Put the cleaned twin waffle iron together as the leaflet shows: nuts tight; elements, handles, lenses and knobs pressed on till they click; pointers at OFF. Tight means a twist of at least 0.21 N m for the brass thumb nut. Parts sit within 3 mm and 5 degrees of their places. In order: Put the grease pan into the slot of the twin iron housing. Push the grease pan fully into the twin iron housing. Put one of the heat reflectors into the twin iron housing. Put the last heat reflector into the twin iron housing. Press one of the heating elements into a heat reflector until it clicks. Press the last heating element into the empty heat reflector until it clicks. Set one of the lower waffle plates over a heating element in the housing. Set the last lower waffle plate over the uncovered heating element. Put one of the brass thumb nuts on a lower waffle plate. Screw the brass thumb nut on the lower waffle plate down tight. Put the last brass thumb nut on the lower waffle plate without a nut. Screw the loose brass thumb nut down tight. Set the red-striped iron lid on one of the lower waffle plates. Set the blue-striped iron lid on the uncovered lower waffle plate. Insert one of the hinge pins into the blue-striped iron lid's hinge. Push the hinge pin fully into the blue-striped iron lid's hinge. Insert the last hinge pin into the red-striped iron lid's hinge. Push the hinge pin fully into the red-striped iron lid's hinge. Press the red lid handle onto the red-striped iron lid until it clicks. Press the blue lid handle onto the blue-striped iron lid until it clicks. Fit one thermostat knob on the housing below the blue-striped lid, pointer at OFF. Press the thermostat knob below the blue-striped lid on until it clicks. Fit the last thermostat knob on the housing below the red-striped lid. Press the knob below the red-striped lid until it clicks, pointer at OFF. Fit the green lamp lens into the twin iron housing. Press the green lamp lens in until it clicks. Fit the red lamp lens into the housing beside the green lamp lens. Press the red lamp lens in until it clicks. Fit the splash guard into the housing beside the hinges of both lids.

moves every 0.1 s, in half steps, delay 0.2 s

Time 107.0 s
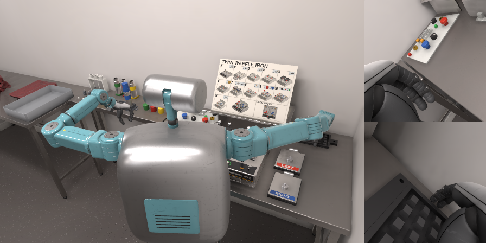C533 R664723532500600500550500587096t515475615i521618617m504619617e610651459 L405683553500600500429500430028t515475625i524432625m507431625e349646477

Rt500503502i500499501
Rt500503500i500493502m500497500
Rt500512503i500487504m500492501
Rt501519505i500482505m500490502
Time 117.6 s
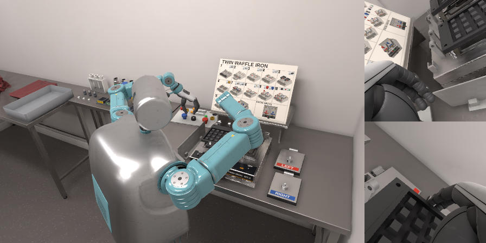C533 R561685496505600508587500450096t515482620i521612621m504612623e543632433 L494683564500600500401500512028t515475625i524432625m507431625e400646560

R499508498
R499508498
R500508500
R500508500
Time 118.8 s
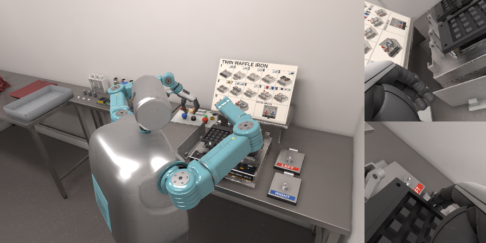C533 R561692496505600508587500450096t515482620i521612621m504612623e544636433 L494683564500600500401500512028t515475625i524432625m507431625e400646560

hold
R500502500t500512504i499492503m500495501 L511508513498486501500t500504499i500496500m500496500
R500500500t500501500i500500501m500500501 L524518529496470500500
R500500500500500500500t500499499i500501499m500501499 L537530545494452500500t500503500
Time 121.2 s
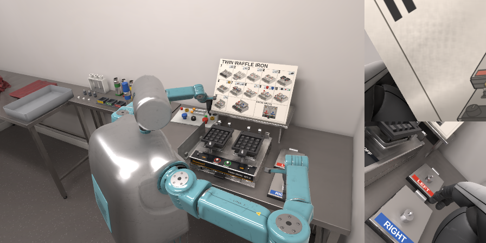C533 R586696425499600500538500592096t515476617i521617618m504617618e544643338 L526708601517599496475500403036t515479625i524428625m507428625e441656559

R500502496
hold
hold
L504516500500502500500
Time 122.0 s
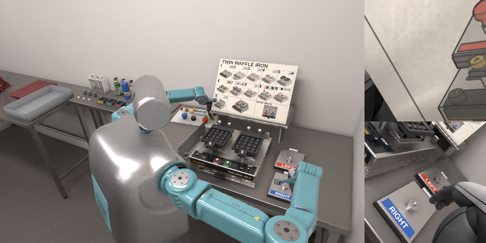C533 R587697422501600500530500596096t515476617i521617618m504617618e544643338 L528713601517599495474500403036t515479625i524428625m507428625e443658558

L504528499t500496500i500501500m500503500
L502518499t500494500i500507500m500508500
Lt500494500i500511500m500511500
Lt500495500m500505500
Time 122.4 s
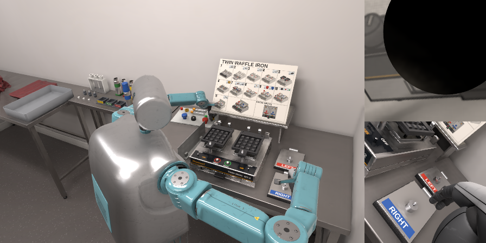C533 R587697422501600500530500596096t515476617i521617618m504617618e544643338 L528719601516599495474500403031t515476625i524429625m507430625e445661557

Lt500495500i500504500m500502500
Lt501496499i499499500m500502499
Lt501490497i499501499m500505498
L501498502t501485495i499505498m499508497
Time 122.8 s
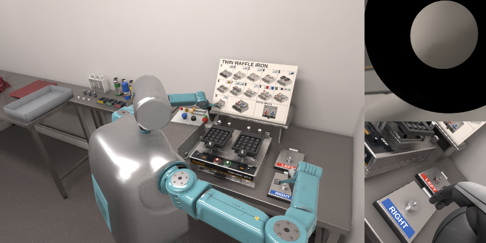C533 R587697422501600500530500596096t515476617i521617618m504617618e544643338 L529719601517599496474500403022t515473625i524436625m507435625e445661557

L496478501t501485495i499507498
L494454502i499507498m499509497
L491446504
L492450501
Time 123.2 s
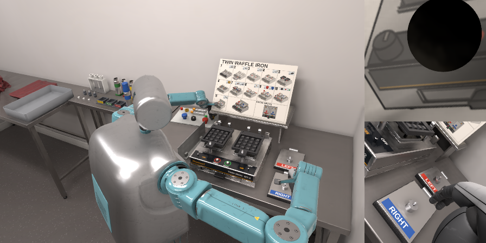C533 R587697422500600500530500596096t515476617i521617618m504617618e544643338 L528715601517599496474500403020t516471624i524436625m506435625e443659558

L493452498e488474507
L493452492500502500500e484474509
Re500494500 L479444470500506500500e464474512
L463438446498512501500
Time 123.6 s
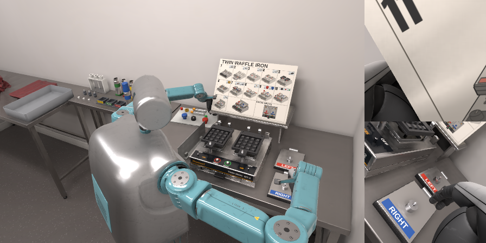C533 R587697422501600500530500596096t515476617i521617618m504617618e544643338 L526704601517598496473500404020t516471624i524436625m506436625e440654560

R500498500 L451438420498516501500
L446450401500520500500
L446460390500524500500t500486497
L450468386498526501500
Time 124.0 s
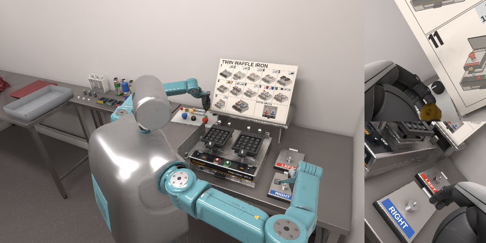C533 R587697422501600500530500596096t515476617i521617618m504617618e544642338 L517692585516598494463501407020t516471624i524436625m506436625e426650562

L457472381498526501500e457484500
L466476378498528501500e474484500
L478480373498530501500e491490499
L490484371497530503500e516496502
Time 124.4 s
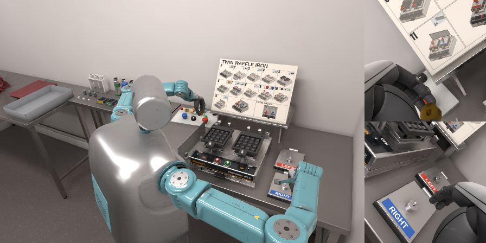C533 R587697422500600500530500596096t515476617i521617618m504617618e544643338 L507685560515598491446501416020t515471624i524437625m506436625e416647563

L503486372499530503500e542496503
L518490372498532501500e563496501
L534490375498532501500t499486496e588490493
L544494377498530501500
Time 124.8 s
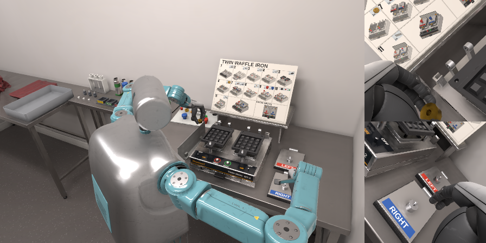C533 R587697422500600500530500596096t515476617i521617618m504617618e544643338 L507682533513598488428501430020t515471624i524437625m506436625e423646563

L557496385498530501500
L569498391498530501500
L577498396500528500500e610496458
L584500402499526498500e603494450
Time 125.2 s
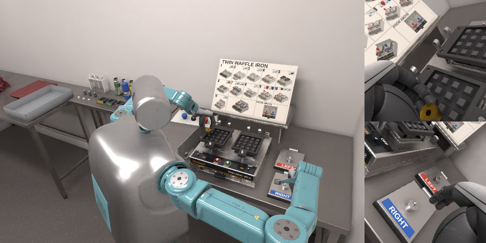C533 R587697422501600500530500596096t515476617i521617618m504617618e544642338 L519681507508599485415499448020t514471624i524437625m506435625e447645558

L591500410499526498500e596498443
L594504417499524498500e587502437
L588504429499520498500
L577506444499518498500
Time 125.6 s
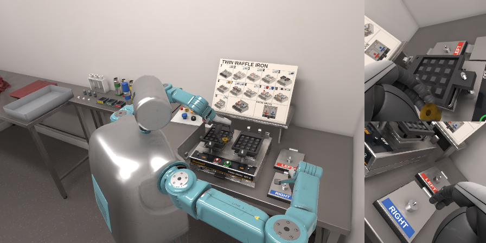C533 R587697422501600500530500596096t515476617i521617618m504617618e544642338 L537682487505599484406499465020t514471624i524437625m506435625e468644545

L555506465499512498500
L532506483499506498500
L513504495
hold
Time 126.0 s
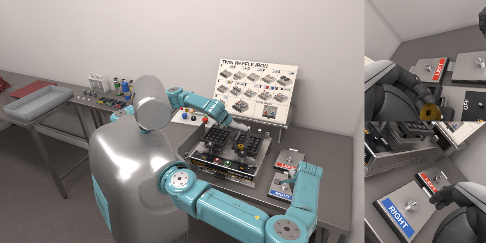C533 R587697422501600500530500596096t515476617i521617618m504617618e544642338 L549683478504599483403500474020t514471624i524437625m506435625e477646536

hold
L500500500
hold
L502500499
L504502499503500501500
L504506499504500500500
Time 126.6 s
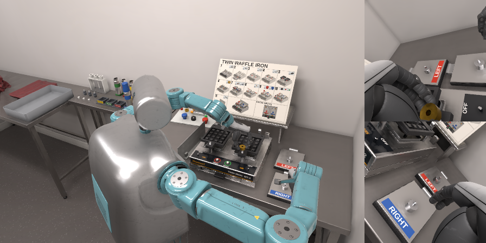C533 R587697422501600500530500596096t515476617i521617618m504617618e544642338 L550683478505598483403500474020t514471624i524437625m506435625e478646536

L502508499
L500510500
L498510501
L498512501
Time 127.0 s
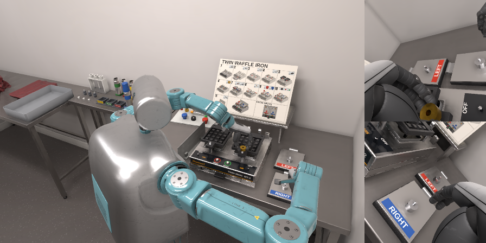C533 R587697422501600500530500596096t515476617i521617618m504617618e544642338 L551685477504599485403500474020t514471624i524437625m506435625e478646535

L500512500
L500508500501524497500
L500504500503568490500e470508533
L500502500503594486500
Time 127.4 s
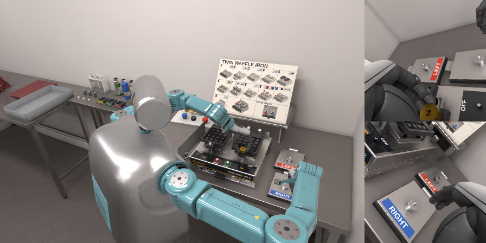C533 R587697422501600500530500596096t515476617i521617618m504617618e544642338 L550687477504599485402501481020t514471624i524437625m506436625e477648537

L500502500503594486500e474504526
L502500499503584486500
L503500501503552490500t501486496i499505499m500509496
hold
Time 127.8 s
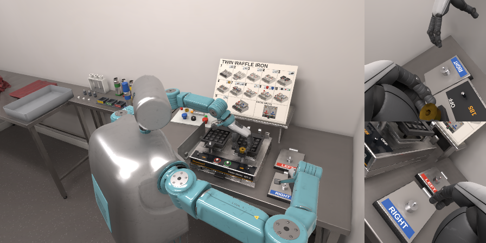C533 R587697422501600500530500596096t515476617i521617618m504617618e544642338 L550687477504599486411510545020t514471624i524437625m506436626e472649542

hold
L504500499497500499500
hold
hold
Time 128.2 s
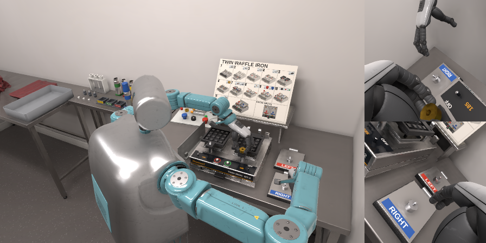C533 R587697422501600500530500596096t515476617i521617618m504617618e544642338 L550687478504599485416512553020t515472624i523437625m506436625e472650542

L502500499500500500500
hold
hold
hold
L500500500
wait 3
Lt499486496
Lt499493498i500502499m500504498
Lt500501500i500499500m500499500
hold
Lt500502500i500498500m500499500
Lt500502500i500498500m500498500
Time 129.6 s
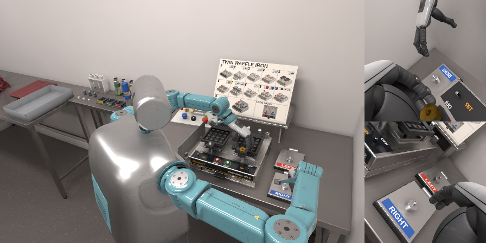C533 R587697422501600500530500596096t515476617i521617618m504617618e544642338 L550687478504599485416512553024t515474624i524436625m506434625e472650542

Lt500503500i500496500m500496500
Lt500507500i500493500m500493500
Lt500505500i500493500
hold
hold
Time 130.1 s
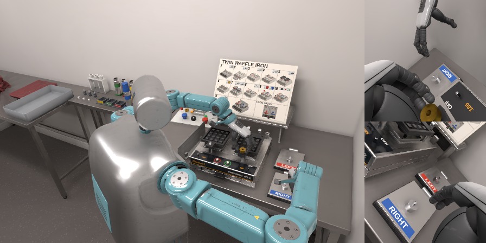C533 R587697422501600500530500596096t515476617i521617618m504617618e544642338 L550687478504599485416512553035t515479624i524429625m506428625e472650542

L507502495512500504500
L516504487527498509500
L527504492527494509500
L533502508514486503500
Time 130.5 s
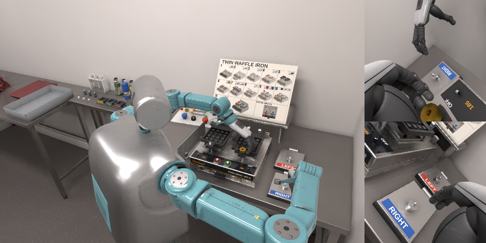C533 R587697422501600500530500596096t515476617i521617618m504617618e544642338 L552687477501600494415504553038t515480624i524427625m506427625e475647539

L537500513502482499500t500496500
L541500501500482500500t499492500
L535500480500482500500t500491500
L521500466499480498500t502491499
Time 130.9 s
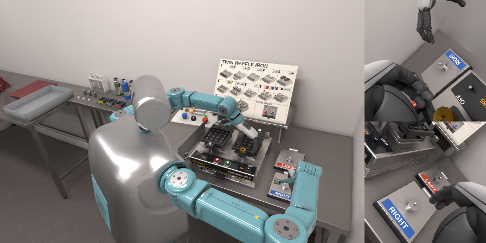C533 R587697422501600500530500596096t515476617i521617618m504617618e544642338 L559688479499600500410499543043t513485625i524427625m506427625e480645533

L499500466499480498500t504493499
L479500470499482498500t506496500
L467502483500482500500t506501500e493486509
L461504500498480501500t505504501
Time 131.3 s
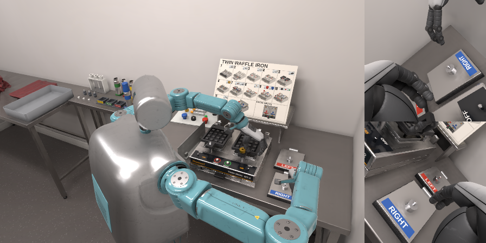C533 R587697422500600500530500596096t515476617i521617618m504617618e544642338 L560687472500600500405500531030t513472623i524427625m506427625e483643529

L466502522498480501500t503507501
L476502537500480500500t500509501
L496502545500480500500t497509501
L515502543500482500500t493507501
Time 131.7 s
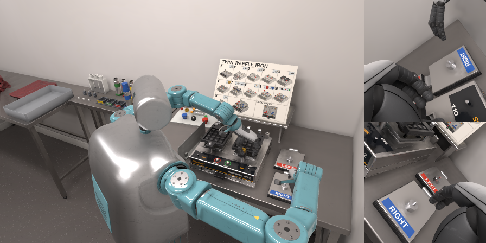C533 R587697422501600500530500596096t515476617i521617618m504617618e544642338 L553688475500600500401500517034t522476624i524427625m506427625e480641533

L529502536500482500500t491502500
L540502519500480500500t491495500
L539502495500482500500t495491499
L529500476500482500500t499490499
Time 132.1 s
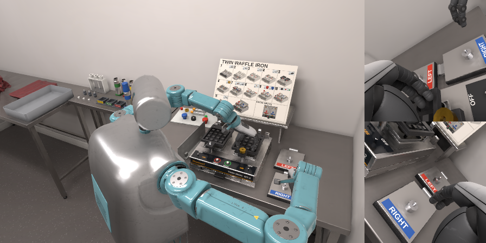C533 R587697422501600500530500596096t515476617i521617618m504617618e544642338 L558688482500600500400500503047t513489625i524427625m506427625e480642533

L511498468499482498500t503490500
L492500462499480498500t507493500e516488474
L475502469500480500500t508499501
L462504485500482500500t508505501
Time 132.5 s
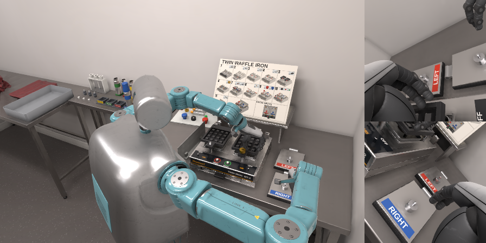C533 R587697422500600500530500596096t515476617i521617618m504617618e544642338 L561688477500600500401500489030t509472623i524427625m506427625e485640526

L460504507500482500500t505509502
L464504529498480501500t502510502
L479504540498480501500t498510501
L500502548501480502500t493508500
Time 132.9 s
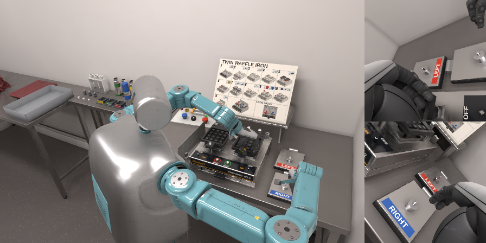C533 R587697422500600500530500596096t515476617i521617618m504617618e544642338 L554688476500600500403500475034t523476624i524427625m506427625e483639528

L517502543501482502500t491502500
L532502531500482500500t491496499
L538500509500480500500t495491499
L534500489500480500500t500489499
